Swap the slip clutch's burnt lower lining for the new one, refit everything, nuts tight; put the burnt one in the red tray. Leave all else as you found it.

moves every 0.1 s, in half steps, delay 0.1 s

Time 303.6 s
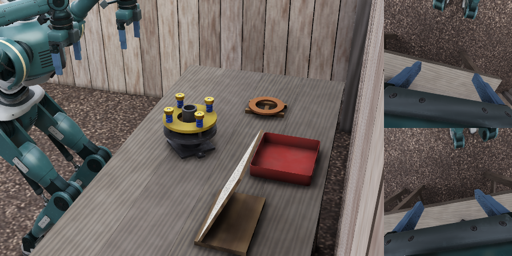C531 R398663622501600500529500596110e326625606 L438670687500600500530500595110e416628757

hold
R500496500 L500496500
R500484500e500484500 L500484500e500484500
R500470500e500468500 L500470500e500468500
R500458500e500458500 L500458500e500458500
R500448500e501454503 L500448500e499456497
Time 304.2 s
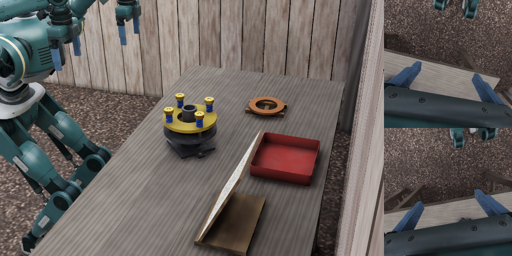C531 R398658622501600500529500596110e326622606 L438665687500600500530500595110e415625757

R500448500e501454503 L500448500e499456497
R499456502e500458500 L500456500e498458499
R500458500e500460500 L500458500e498458499
R500460500e500460500 L500460500e500458500
R500460500e500458500 L500460500e500458500
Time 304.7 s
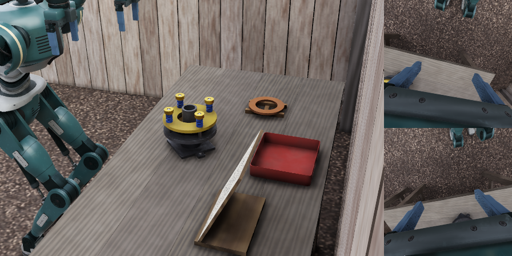C531 R398645622501600500529500596110e326610606 L439652687499600500530500595110e415613757

R500460500e500458500 L500460500e502460501
R500458500e500458500 L500460500e500460500
R500462500e500460500 L500462500e502460501
R500470500e499462497 L500470500e503460502
R500486500e499476494 L500484500e502474504
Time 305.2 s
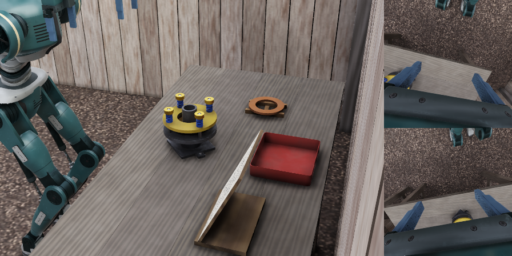C531 R398635622501600500529500596110e326599606 L438642687500600500530500595110e415602757

hold
hold
hold
hold
R500498500
L500500500
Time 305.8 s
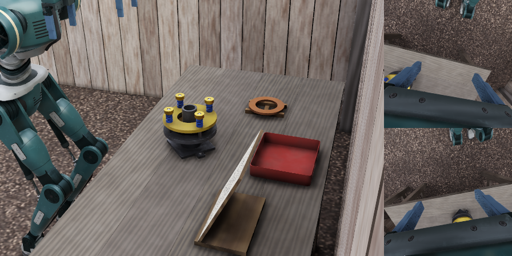C531 R398634622501600500529500596110e326596606 L438641687500600500530500595110e416599757

R499498497500502500500
R494498494501504498500
R492496490501506498500
R490496486501508496500e481500500
R487496484501510496500e476500501
R483496482501512496500e472504498
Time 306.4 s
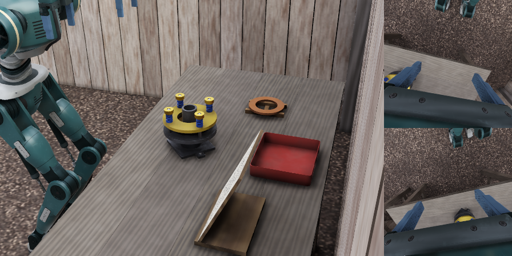C531 R396633620502600501533499594110e323597605 L439641687500600500530500595110e416599757

R481496478503514495500e469506496
R478494476504516493500e464508496
R473496475504516493500e460512495
R472498474506518492500e457514496
R473500472507520490500e456518495
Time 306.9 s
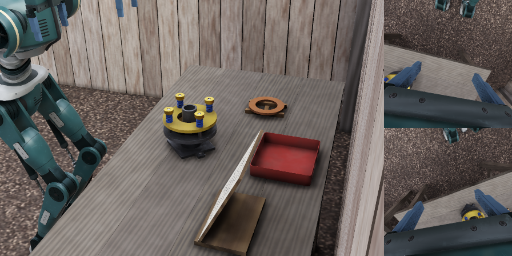C531 R391632614508600503545494589110e314599604 L438641687499600500530500595110e416599757

R472502474508520491500e456522495
R470504473510520492500e456526495
R470506476511520491500e457528493
R471510479512520489500e455534492
R472514481514520490500e458538491
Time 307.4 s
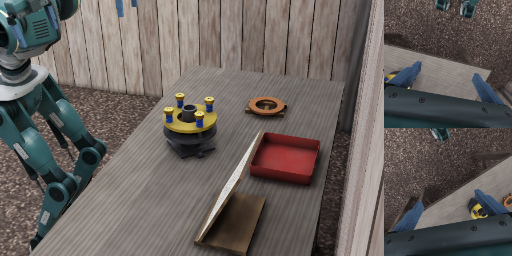C531 R382633606520598510561480577110e300607602 L438641687499600500530500595110e416599757

R475518483515518491500e462542489
R479520488518518490500e464546489
R486522493519516489500e469550489
R489524498519514489500
R495524504520510492500
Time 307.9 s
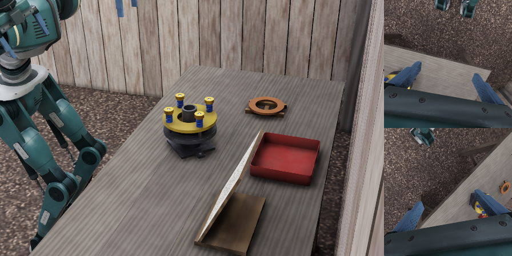C531 R376638603532592521570462561110e290621599 L438641687499600500530500595110e416599757

R501524510522508493500e489554483
R505524518522506493500e495558482
R509524523522504493500e502558482
R516522527520502494500e509552482
R521518533518500495500e519546482
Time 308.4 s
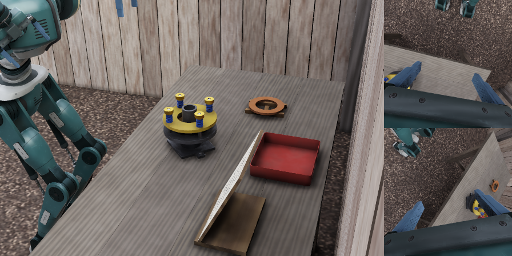C531 R377644606540585535570447548110e289633595 L438641687500600500530500595110e416599757

R522514539517496497500e525546480
R524512540514490497500e533542479
R525514538509484497500e543532478
R528514533505476496500e548526479
R531512530499470497500e556518480
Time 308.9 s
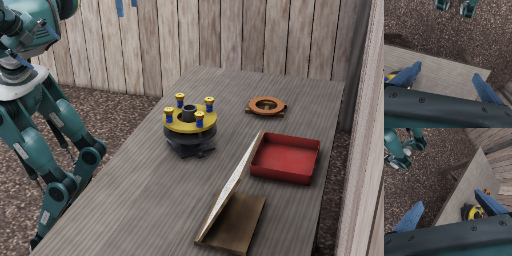C531 R383648616540577549565438544110e297644590 L438641687500600500530500595110e416599757

R530512527495468497500e563510481
R530510527492468497500e562500486 Le500500500
R528506526488468500500e559492491
R528502526484466499500e565478492
R527502525481470500500e557468497
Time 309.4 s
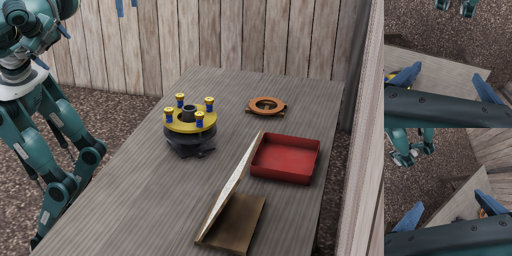C531 R391651624526579555548440563110e312646586 L438641687500600500530500595110e416599757

R521500519480474501500e550466500
R519496515478474500500e544460503
R517496511477476502500e539454506
R513492506477480502500e532454509
R509492504476482503500e527454510
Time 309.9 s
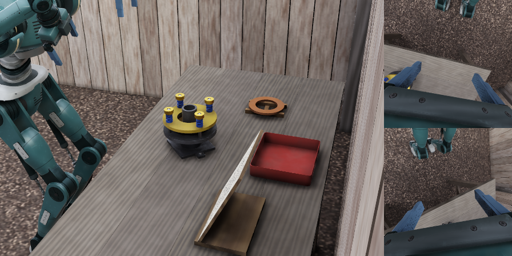C531 R397651628512589544529454584110e326636586 L439641687500600500530500595110e416599757

R508490498476484503500e523452513
R506488494476488503500e516450515
R503486492477490502500e511452517
R502486489479492503500e506456516
R500486488479494503500e505458518
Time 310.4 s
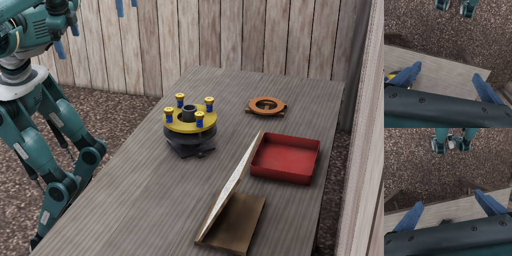C531 R399648628505597523517477596110e331621590 L439641687500600500530500595110e416598757

R499486487481494504500e501462517
R497484486483496503500e499466516
R497484486484498502500e497470515
R497486486487498501500e496472514
R496488488489498502500e495478511
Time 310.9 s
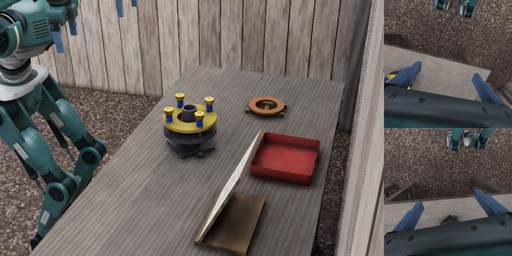C531 R398644624501600508514492599110e331613594 L438641687499600500530500595110e416599757

R497490491492500502500e496482509
R497492493493500500500e497486508
R498496496494500501500e498490506
R499498497
hold
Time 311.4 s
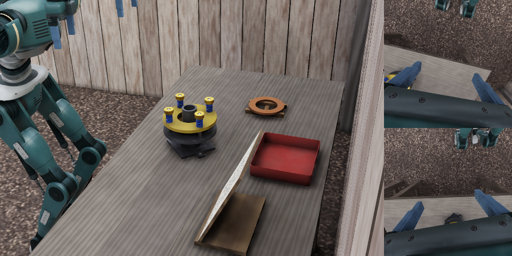C531 R398642622500600500514500599110e330608596 L438641687500600500530500595110e416599757

hold
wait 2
B502498500
B505495500
B509491500
B512488499
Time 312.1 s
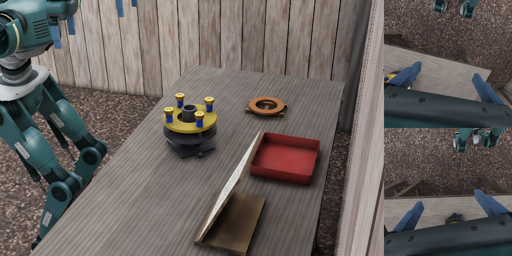C531 R398641621500600500514500599110e331608596 L439641686500600500530500595110e416599756

B515485499
B518482499
R500500500 B521479499
B524476499
B527473499
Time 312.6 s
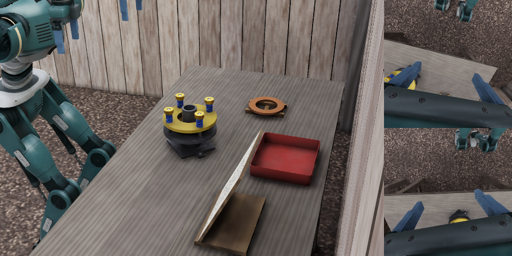C531 R403641610500600500514500599110e336608585 L445641675500600500531500595110e422599745

B530470499
B532469498
B533467498
B535465498
B537463499
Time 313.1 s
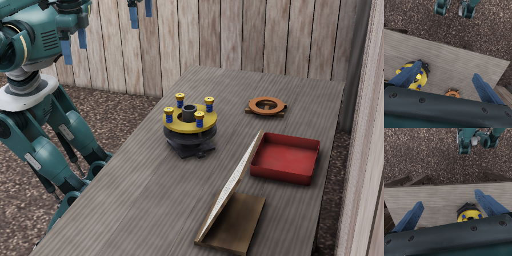C531 R414642589500600500515500599110e346608565 L455641654500600500531500595110e433599724

B538462498
B539462498
B539461498
B539461498
B540460498
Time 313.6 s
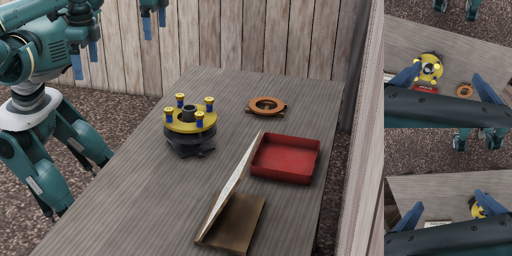C531 R426642563500600500515500599110e359608539 L468641627500600500532500595110e446599698

B540460498
B539461499
B538462499
B537464498
B536465498
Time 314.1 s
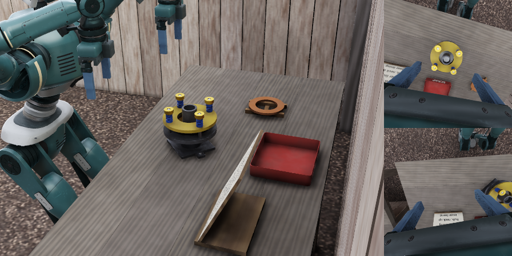C531 R439642536500600500516500599110e372608512 L482641600500600500532500595110e460599671

B533467498
B532468499
B530470499
B527472499
B524476498
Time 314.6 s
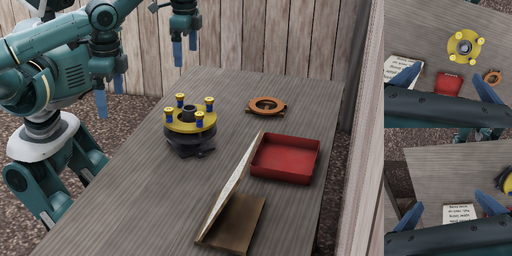C531 R450642513500600500516500599110e382608489 L493641576500600500533500594110e472599648

B522478499
B519481499
B516484499
B513488499
B509491500
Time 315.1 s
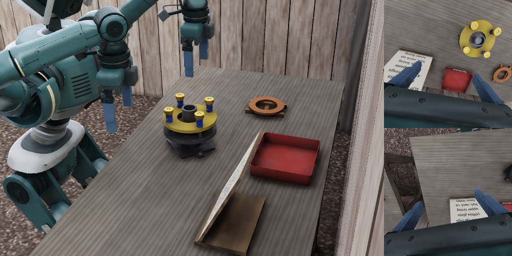C531 R457642498500600500517500599110e389608475 L500641561499600500533500594110e479599633

B506494500
hold
hold
hold
hold
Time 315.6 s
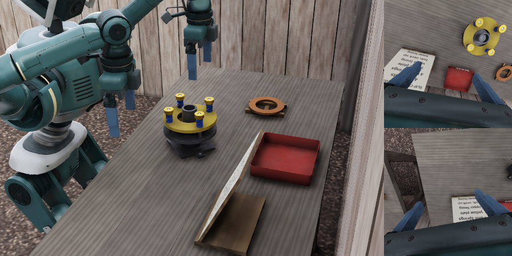C531 R458642495500600500517500599110e390608472 L501641558499600500534500594110e481599629

hold
L500522514500506500500
L499546531500514500460
L501568546500520500460
L500580555500524500460
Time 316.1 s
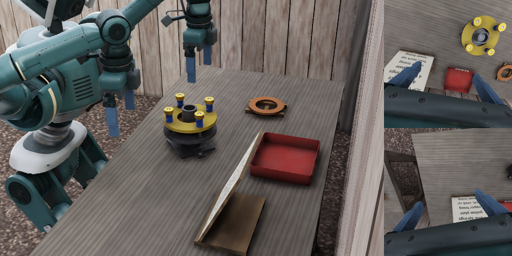C531 R458642495500600500517500599110e390608472 L501647562500600500540500592102e484601637

L498586558500526500460e524524566
L498586558500526500460
L496586557500524500466
L497584555500524500500
L499568545500520500500
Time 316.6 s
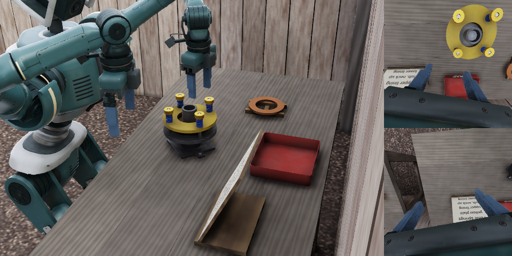C531 R458642495500600500517500599110e390608472 L501668576500600500558500581062e489607651

L500548533502514501500e506518528
L499524516502508501500
L499508504
hold
hold
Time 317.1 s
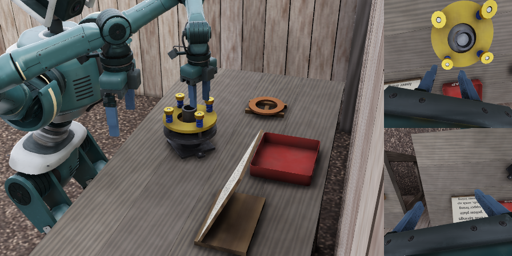C531 R458642495500600500517500599110e390608472 L500679584500600500567500574046e491612658

L498516499
L498532496
L499542497501500498500
L499542497
L500536500
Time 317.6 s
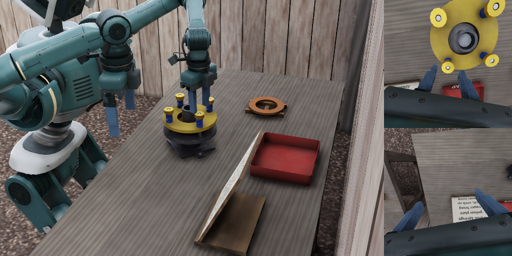C531 R458642495500600500517500599110e390608472 L500685583500600500567500574046e493614657

L500526500
L500514500
hold
hold
hold
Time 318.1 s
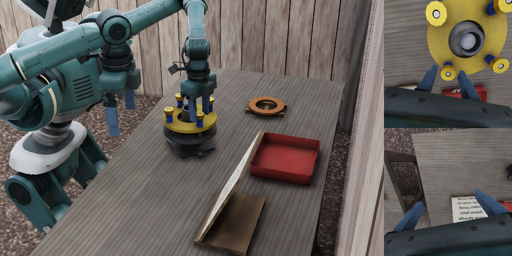C531 R458642495500600500517500599110e390608472 L500691583500600500567499574046e494617656

L500498500500500500460
L500498500500500500460
L500500500500500500460
L500500500500500500466
hold
hold
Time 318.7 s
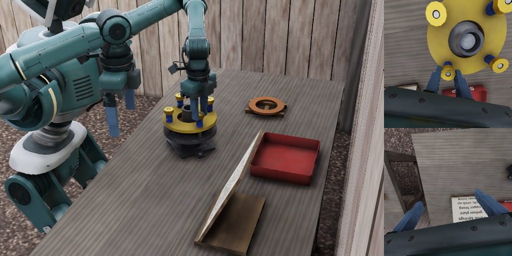C531 R458642495500600500517500599110e390608472 L500691583500600501567499574027e494617656

L500500500497486501500e496492502
L500500500497462501500
L500500500499430502500
L500500500499402502500e491480496
L500500500497386501500
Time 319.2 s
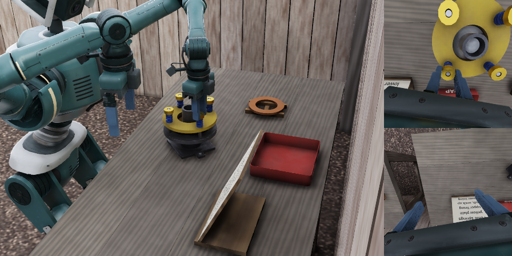C531 R458642495500600500517500599110e390608472 L500691583500600500546500589027e493615656

L500500500497382501500e486472493
L498500499497382501500
L498500499497382501500
L498500499497382501500e482470488
L499500497498382499500
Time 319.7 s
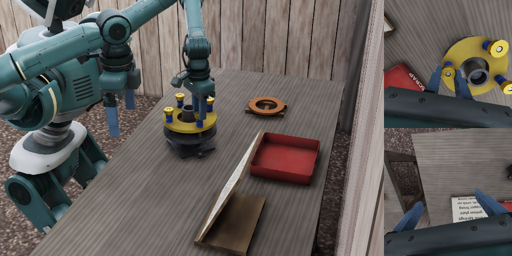C531 R458642495500600500517500599110e390608472 L500691583500600500443500582027e490608653

L499500497498384499500e493488496
L501498498498384499500e503506507
L501498498498382499500e501502503
L501498498498382499500e499500502
L502498497498384499500e501500503
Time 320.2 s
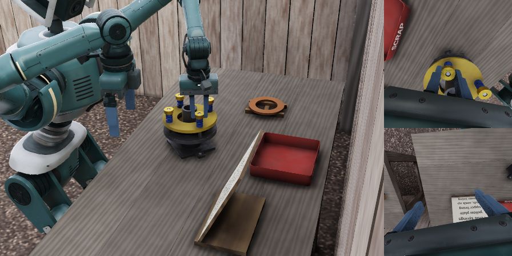C531 R458642495500600500517500599110e390608472 L500691584500600500401500488027e488605651

L502498497498382499500e498496499
L502498497498382499500e500498500
L502498497498382499500e501500503
L504498498498382499500e499500502
L503498499498382499500e499500502
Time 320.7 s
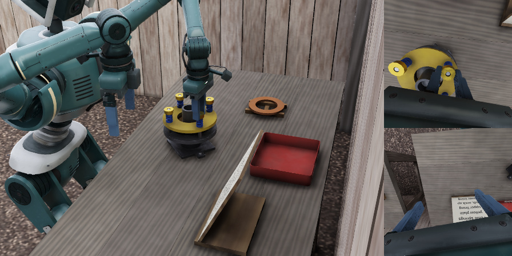C531 R458641495500600500517500599110e390608472 L500691583499600500465500406027e488605651

L503498499498380499500e496496499
L503498499498382499500e498498499
L503498499498382499500e502502501
L503498499500382500500e500500500
L503498499500408500500
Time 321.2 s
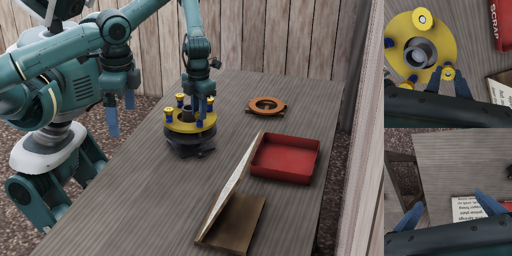C531 R458641495500600500517500599110e390608472 L500690583499600500566500425027e487604651

L502498501498454499500
hold
hold
hold
L502500501501500498514
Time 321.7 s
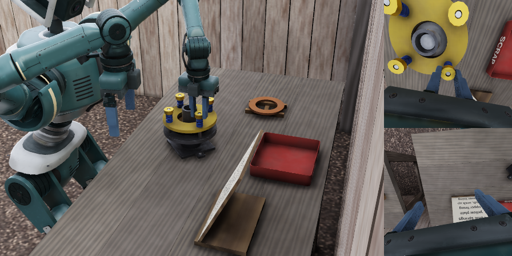C531 R458642495500600500517500599110e390608472 L500690583500600500591500459027e487603651

hold
hold
L500500500
L500500500500526500500
L500500500500572500500
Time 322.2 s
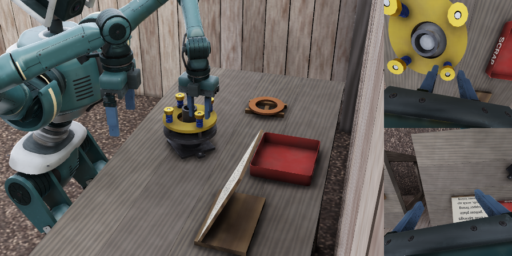C531 R458642495500600500517500599110e390608472 L500690583500600500591500460041e486603650

L500500500500602500500
L500500500500614500500
L500500500500614500500
L500500500500614500500
L500502500500614500500e512522508
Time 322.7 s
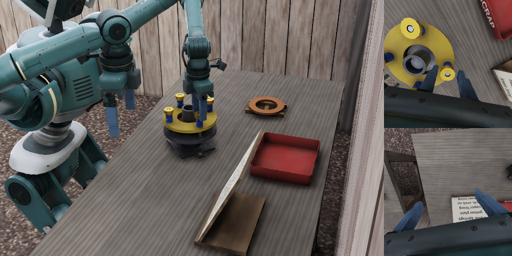C531 R458642495500600500517500599110e390608472 L500690583500600499528499404041e491610654

L500502500501614498500
L500500500501614498500
L500500500500614500500
L500500500500616500500
L500500500500614500500e507518504
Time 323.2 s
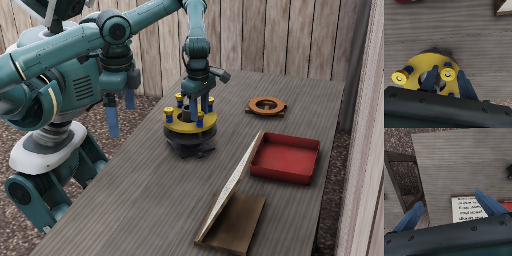C531 R458642495500600500517500599110e390608472 L500690583500600499423500436041e495618657

L500500500501614498500
L500500500501614498500
L499500502500614500500
L500502500502614501500e506516502
L500500500500614500500
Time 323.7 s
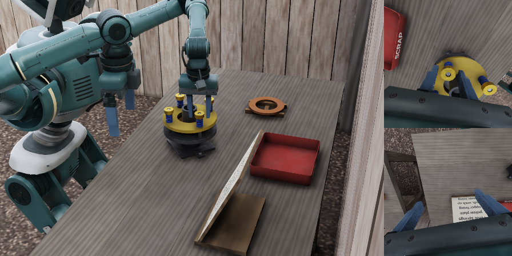C531 R458642495500600500517500599110e390608472 L500690583500600499403500525041e496623658

L498500499500616500500
L500500500501614498500
L500500500501612498500e504514501
L500500500500612500500
L500500500502614501500e504512498
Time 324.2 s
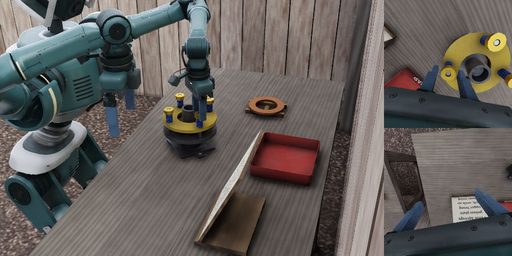C531 R458641495500600500517500599110e390608472 L500690583500600499484501599041e498628659

L500500500500616500500
L500500500500616500500
L500502500501614498500e503510499
L500502500501614498500
L500500500500590500482
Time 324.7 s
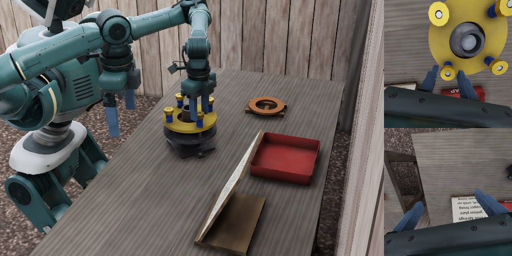C531 R458642495500600500517500599110e390608472 L500690583500600499572500570041e499631659

L500500500500544500500
L500500500500512500500
hold
hold
L500500500500498500493
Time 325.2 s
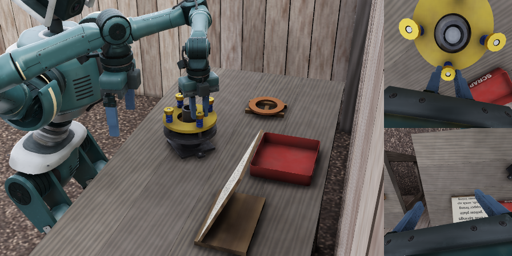C531 R458642495500600500517500599110e390608472 L500690583500600499594500535027e499632659

L500500500500474500504
L500500500500430500500
L500500500500398500500e496482499
L500500500500388500500
L500500500500386500500
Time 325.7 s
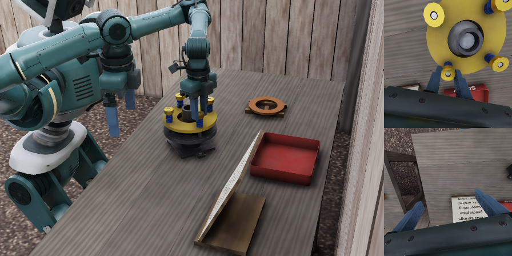C531 R458642495500600500517500599110e390608472 L500690583500600499562500579027e498631659

L500500500499384502500
L500500500499384502500e496482499
L500500500500386500500
L500500500500388500500
L500500500497386501500
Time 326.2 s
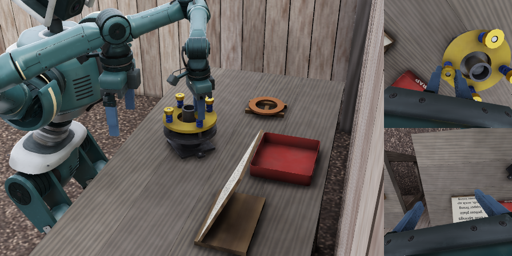C531 R458641495500600500517500599110e390608472 L500690583500600500462500592027e497626658

L500500500497386501500e493480500
L501500498500384500500
L501500498500384500500
L501500498498386499500
L501498498498386499500e492478497
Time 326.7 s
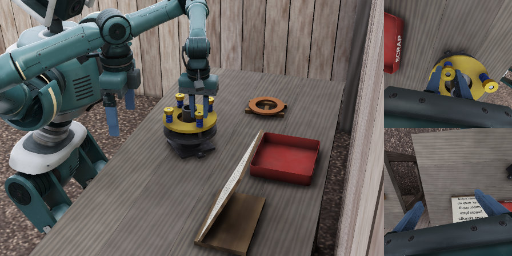C531 R458641495500600500517500599110e390608472 L500690583500600500401500512027e496622658

L501498498498386499500
L501498498498386499500
L501498498498384499500e489476495
L501498498498386499500
L501498498498386499500
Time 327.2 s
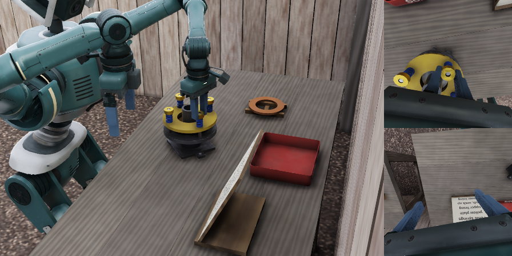C531 R458642495500600500517500599110e390608472 L500690583500600500441500419027e494617656

L501498498498386499500e487472494
L501498498498386499500
L503498499498386499500
L503498499498384499500
L503498499498384499500e480466487
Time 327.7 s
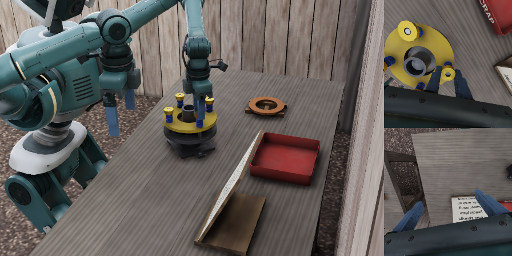C531 R458641495500600500517500599110e390608472 L500690583499600500541500409027e491610654

L501498498498386499500
L503498499498412499500
L503498499498456499500
hold
hold
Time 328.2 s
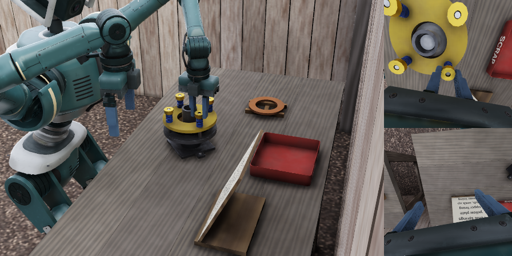C531 R458642495500600500517500599110e390608472 L500690583499600500591500459027e487604651

L501498498501500498514
hold
hold
hold
L499500502498508499500
